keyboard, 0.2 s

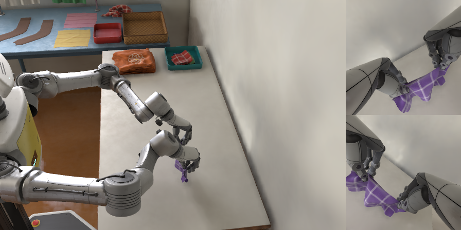R 83 1157 946, -1 100 7, 97 0 26, 0, tips 17 40 135, 26 52 135, 6 52 136, -11 51 131. L 62 1158 1071, 1 98 -19, -100 0 -8, 0, tips 17 -41 135, 23 -54 136, 7 -54 136, -11 -51 131. Base. Camera 1288, 1 68 74, 100 -2 0

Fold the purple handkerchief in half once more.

-
